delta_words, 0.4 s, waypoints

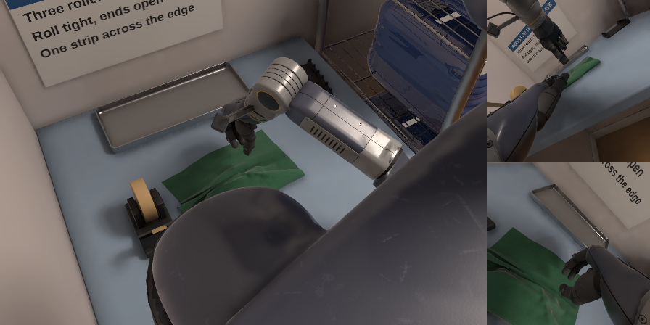R -27 734 631, 5 100 -8, -58 10 81, 15, tips 15 32 124, 24 63 125, 6 61 125, -10 40 66, -21 39 59. L 46 806 442, -23 90 37, 48 43 -76, 29, tips 55 -104 74, 27 -144 97, 5 -153 102, -18 -145 98, -40 -123 85. Base. Camera 1643, -3 78 62, 100 3 0

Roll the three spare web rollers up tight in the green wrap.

R left 35 down 19 near 13 tipnear 2 cw 1 tipright 2 open 1t500499500i500498500m500501500r500499500l500500501 L left 1 up 1 away 1 tipaway 1 close 1t500500500i500500500m500500500r500500499l500501501 B500500500
